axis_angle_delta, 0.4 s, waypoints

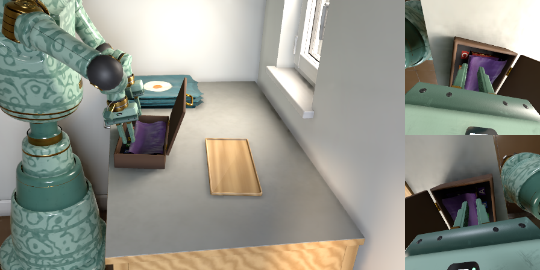R 326 -166 860, 23 -2 -97, -97 5 -23, 18. L 335 54 856, 23 -2 -97, 97 -3 23, 25. Base. Camera 448 -1564 1617, 8 88 -47, 100 -7 4

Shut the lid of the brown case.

right position: 4.9 1.5 7.4; rotation: 0.24 0.97 0.01 8.0
left position: 1.0 3.9 6.6; rotation: 0.06 1.00 -0.01 6.6
base: 0.0 0.0 0.0
